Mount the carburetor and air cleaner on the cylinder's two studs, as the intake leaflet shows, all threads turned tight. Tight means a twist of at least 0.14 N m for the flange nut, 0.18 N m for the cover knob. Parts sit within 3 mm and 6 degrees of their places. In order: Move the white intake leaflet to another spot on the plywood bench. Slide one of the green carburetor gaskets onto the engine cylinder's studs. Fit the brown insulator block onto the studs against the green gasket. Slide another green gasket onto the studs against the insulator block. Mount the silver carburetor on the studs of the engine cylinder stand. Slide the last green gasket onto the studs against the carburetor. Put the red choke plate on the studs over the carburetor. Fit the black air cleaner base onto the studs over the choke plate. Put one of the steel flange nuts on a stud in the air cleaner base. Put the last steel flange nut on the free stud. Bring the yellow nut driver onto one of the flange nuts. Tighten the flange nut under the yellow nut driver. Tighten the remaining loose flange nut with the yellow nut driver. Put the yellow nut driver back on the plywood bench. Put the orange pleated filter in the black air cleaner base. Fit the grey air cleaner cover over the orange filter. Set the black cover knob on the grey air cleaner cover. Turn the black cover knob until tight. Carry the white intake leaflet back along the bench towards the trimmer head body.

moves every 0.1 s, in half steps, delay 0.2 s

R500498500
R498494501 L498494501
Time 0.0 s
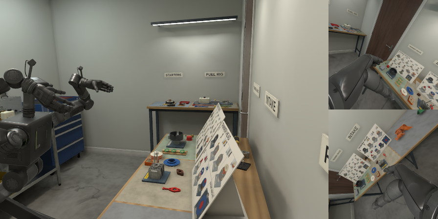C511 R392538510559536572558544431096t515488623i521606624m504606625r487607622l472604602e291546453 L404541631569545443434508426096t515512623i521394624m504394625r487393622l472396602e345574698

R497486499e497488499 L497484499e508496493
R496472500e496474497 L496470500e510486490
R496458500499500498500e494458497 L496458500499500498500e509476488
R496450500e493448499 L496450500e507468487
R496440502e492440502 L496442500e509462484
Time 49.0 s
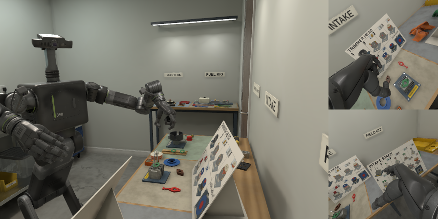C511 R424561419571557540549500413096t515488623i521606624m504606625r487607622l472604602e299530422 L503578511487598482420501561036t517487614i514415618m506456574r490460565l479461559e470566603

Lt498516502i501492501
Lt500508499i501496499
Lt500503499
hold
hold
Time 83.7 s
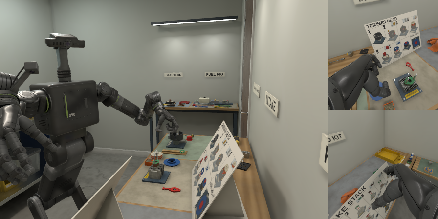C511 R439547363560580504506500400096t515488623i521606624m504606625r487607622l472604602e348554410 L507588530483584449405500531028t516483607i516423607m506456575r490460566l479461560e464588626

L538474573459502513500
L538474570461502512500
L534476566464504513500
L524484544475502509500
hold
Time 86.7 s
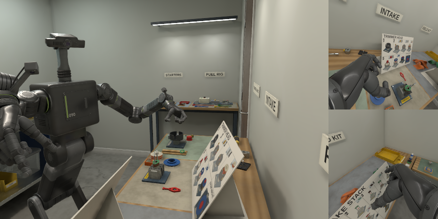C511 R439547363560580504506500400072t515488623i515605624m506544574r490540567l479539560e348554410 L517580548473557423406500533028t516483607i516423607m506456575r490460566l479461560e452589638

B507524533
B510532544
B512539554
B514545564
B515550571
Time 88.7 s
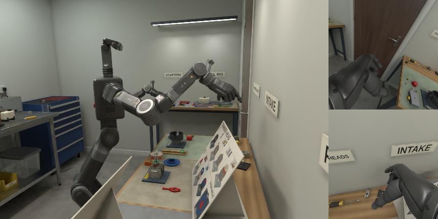C511 R586547534539580546576500435072t515488623i515605624m506544574r490540566l479539560e489554501 L508580718536557426410500455028t516483607i516423607m506456575r490460566l479461560e398589734

hold
hold
hold
hold
hold
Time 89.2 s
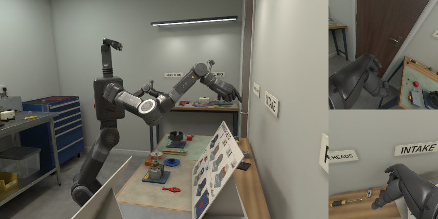C511 R587548533539580546576500435072t515488623i515605624m506544574r490540566l479539560e489554501 L507580717537558427411500455028t516483607i516423607m506456575r490460566l479461560e398589734

hold
hold
hold
hold
hold
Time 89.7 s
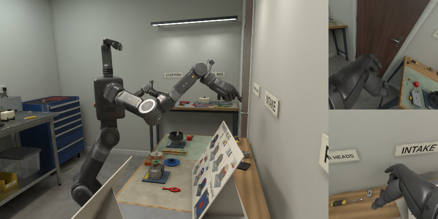C511 R587547534539580546576500435072t515488623i515605624m506544574r490540566l479539560e489554501 L507580718537557427411500455028t516483607i516423607m506456575r490460566l479461560e398589734

hold
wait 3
R512534505496498502500t500502501i500492502
R525570512495494503500t500507502i500487502
R535602517494492506500t500512501i500484501
R537606518494490506500t500513501i500489500
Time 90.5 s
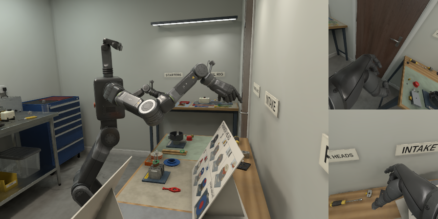C511 R589553535537581545577500437066t515490624i515598625m506544574r490540566l479539560e489556502 L507580718537557427411500455028t516483607i516423607m506456575r490460566l479461560e398589734

R537608518492490507500t500510500i500496500
R536608517491490505500i500498500
R536608517491492505500t500504498
R536606517491492505500t500503501i500489500m500500499r500500499l500500499
R536606517491492505500t500500499i500499500m500499500l501500500
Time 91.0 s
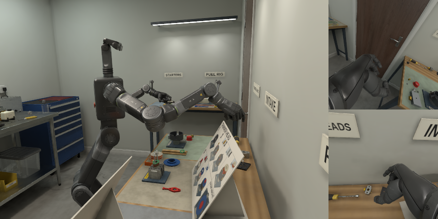C511 R598579539530585543582500443046t515504625i515587625m506544574r490540566l479539560e492565507 L507580718537557427411500455028t516483607i516423607m506456575r490460566l479461560e398589734

R536606517491492505500t500501500e521524539
R537608518491492505500i500505500m500500501
R537606518493492504500
R534598520493492504500
R530588522494494501500
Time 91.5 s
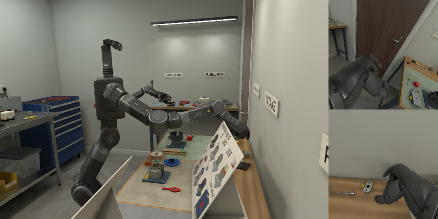C511 R607605543523589539586501449044t515506625i515586626m506543575r490540566l479539559e498571518 L507580718537557427411500455028t516483607i516423607m506456575r490460566l479461560e398589734

R526568527496496500500
R519550526497498499500
R511526519
hold
hold
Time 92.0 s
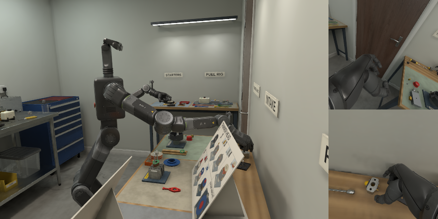C511 R612621548520591537588500452044t515507625i515586626m506544575r490540566l479539559e503575529 L507580718537557427411500455028t516483607i516423607m506456575r490460566l479461560e398589734

hold
hold
R499498498
R501498502
R507508512
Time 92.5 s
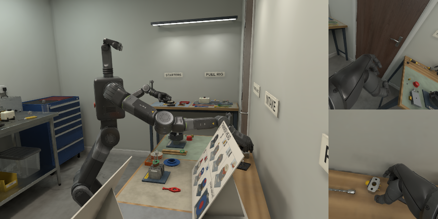C511 R612621548520591537588500452044t515507625i515586626m506544575r490540566l479539559e503575530 L507580718537557427411500455028t516483607i516423607m506456575r490460566l479461560e398589734

R513518525498500501500
R515524528
R513522525
R506520515500502500500
R502512508
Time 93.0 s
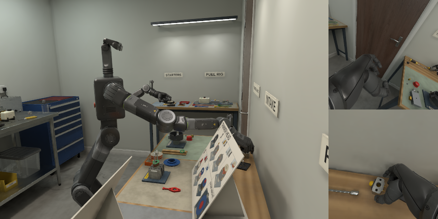C511 R615626553520591537588500452044t515507625i515586626m506544575r490540566l479539559e506574537 L507580718537557427411500455028t516483607i516423607m506456575r490460566l479461560e398589734

hold
hold
R497498499
Rt500505500i500496500
Rt500509500
R499498498t500504500i500496500
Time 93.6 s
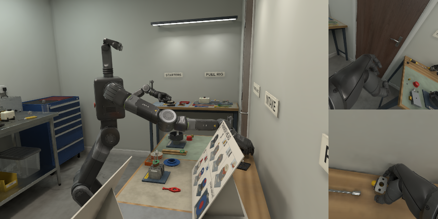C511 R616628554520591537587500451044t515507625i515586626m506544575r490540566l479539559e506574539 L507580718537557427411500455028t516483607i516423607m506456575r490460566l479461560e398589734

Rt500503500i500495500
Rt500502500
Ri500496500
Rt500500499i500499500
Rt500504499i500494499m500500498l500500499
Rt501509499i501490499m500500497r500500497l500500497
Rt501511499i501489498m500500497
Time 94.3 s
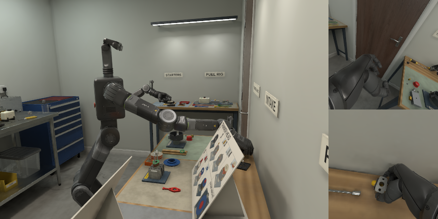C511 R616628554520591536587500451034t515513624i515579625m506544574r490540566l479539559e507574539 L507580718537557427411500455028t516483607i516423607m506456575r490460566l479461560e398589734

Rt501513499i501488499m500500497r500500497
Rm500500497r500500497l501501498
Rm500500497l501501498
Rm500500497r500500497l501501498
Rm500500497r500500497l500500498
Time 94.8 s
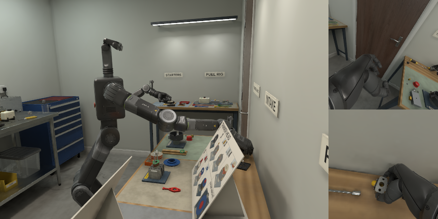C511 R616628554520591537587500451032t515514624i515578626m506544569r490540561l479540555e507574539 L507580718537557427411500455028t516483607i516423607m506456575r490460566l479461560e398589734

hold
Rt500511499i501490498m500500497r500501497l500500498
Rt500510499m500500497
Ri501490499l500501498
Rt501511499i501489499m500501498r499501499
Rt501512499
Ri501488499r499502499l500501499
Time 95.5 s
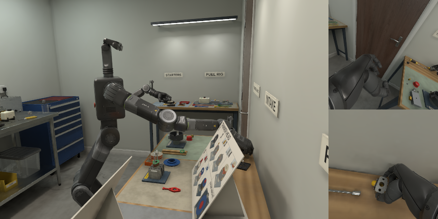C511 R616628554520591537587500451033t515514624i515578625m506544563r490541557l479541551e507574539 L507580718537557427411500455028t516483607i516423607m506456575r490460566l479461560e398589734

hold
R497496499
R497488499t501510499i501489498
R497478499t501509499i501491498
R492460502500496500500t501508500i501492499
R483444507500490500500t500509499l500500501
R467428516500480500500t501512499i501489499
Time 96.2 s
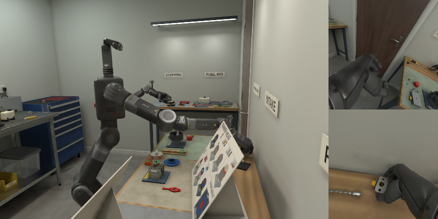C511 R616625554520591537588500452033t515514624i515578625m506545563r490542556l478542551e506574537 L507580718537557427411500455028t516483607i516423607m506456575r490460566l479461560e398589734

R453420526500472500500i501488499
R440420533502464499500t501512498i501487498l501500500e473490435
R438420536502460499500
R436420537501460502500
R435420540501460502500t501511499i501489499
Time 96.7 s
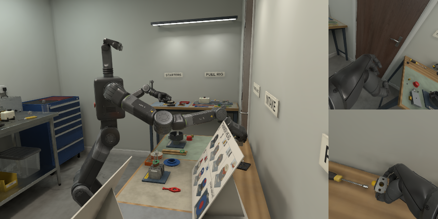C511 R605607560512591540596499473033t515514624i515578625m506545563r490543556l478542551e500573523 L507580718537557427411500455028t516483607i516423607m506456575r490460566l479461560e398589734

R434420538501460502500
R434420538502458499500
R436420537502458499500
R437418539503458501500t501510499i501490498
R437420539501460502500i501491499
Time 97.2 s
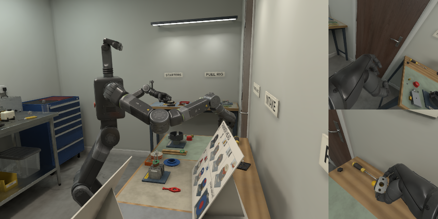C511 R590590569499591542600499505033t515514624i515578626m506545563r490543556l478542551e497568516 L507580718537557427411500455028t516483607i516423607m506456575r490460566l479461560e398589734

R435420540501460502500t501509500
R435420540500460500500t501511499i501489499
R437420539500460500500t501512499i501488498
R437420539501460502500
R442428536501464502500
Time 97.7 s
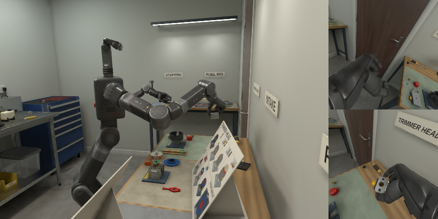C511 R574572579485591539593500536033t515514624i515578625m506545563r490543556l478542551e499563515 L507580718537557427411500455028t516483607i516423607m506456575r490460566l479461560e398589734

R461452524501474502500t501511499i501489499
R482478510
Rt500513499
hold
Rt500511499
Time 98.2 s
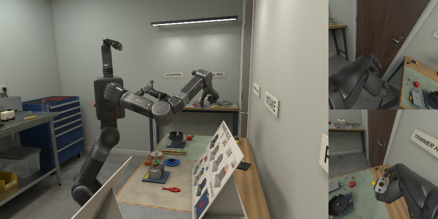C511 R566562584478591536585500552033t515514624i515578626m506545563r490543556l478542551e502560517 L507580718537557427411500455028t516483607i516423607m506456575r490460566l479461560e398589734

Rt501510499i501490499
Rt501508499i501491499
B497496498
Ri501492499m500500501 B492488494
Rt501509499i501491499r500500501 B486478489
Rt501510499i501490499 B480470484
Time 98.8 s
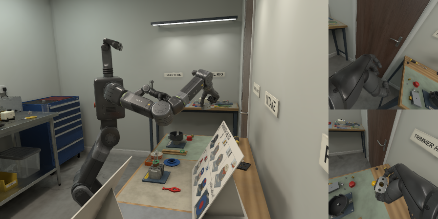C511 R566562583478591536586501552033t514514624i515578626m506545563r490543556l478542551e500560514 L508580718536557426410500455028t516483607i516423607m506456575r490460566l479461560e398589732

Rt501511499i501489499m500500499r500501500 B474462480
B470456477
B466450475
Rr500500499 B463445472
Rt502510499i501490498 B460442470
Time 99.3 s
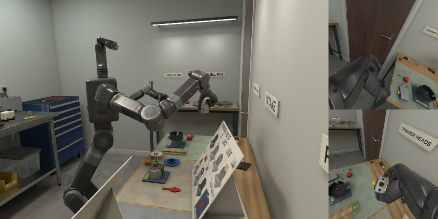C511 R557562552480591537589500546033t515514624i515578626m506545563r490543557l478542551e485560486 L507580690532557424408500461028t516483607i516423607m506456575r490460566l479461560e398589711

Rt501509499 B459441469
Ri500491499 B459441468
Rt501512499i501489499 B460442469
Rt501513499i501488499 B461444470
B463447473
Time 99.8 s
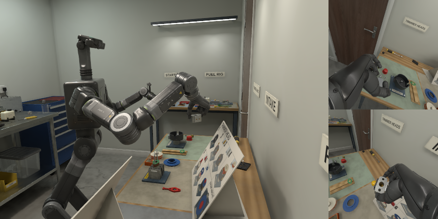C511 R537562503484591539593500536033t515513624i515578625m506545563r490543556l478542551e458560445 L502580646523558422404500472028t516483607i516423607m506456575r490460566l479461560e397589678

B468453476
Rt501510499i501489499 B472458478
Rt501509499i501490499 B477465482
Ri501491499 B482473486
Rt500508499m500500501 B488482491
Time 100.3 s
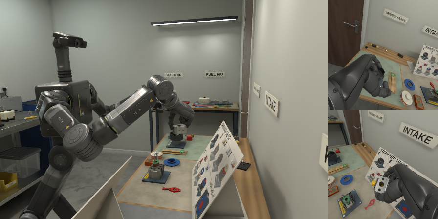C511 R514562461488591541596500527033t515514625i515578626m506545563r490543556l478542551e434560416 L494580607516558420402500481028t516483607i516423607m506456575r490460566l479461560e393589653

Rt500507499i500492499r500500501 B494491495
Rt500508499l500499501
Rt501510499i501491499m500500501
hold
Rm500500499r500500499l500501499
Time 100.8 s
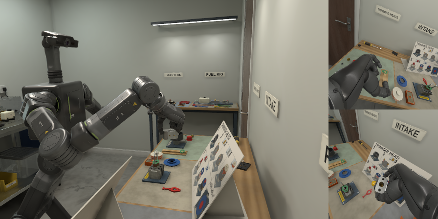C511 R510562455489591541597500525033t515513624i514578626m506545564r490543557l478541552e429560410 L492580601514557419402500482028t516483607i516423607m506456575r490460566l479461560e392589647

hold
hold
hold
hold
hold
